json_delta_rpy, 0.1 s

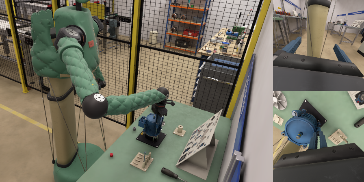R 683 -270 195, -1 1 -100, 57 -82 -1, 9. L -27 354 -4, -38 -92 4, -92 37 -10, 110. Base. Camera 656 -1449 1036, -10 88 -47, 99 15 7

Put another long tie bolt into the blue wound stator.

{"right": {"grip": 0.00}}
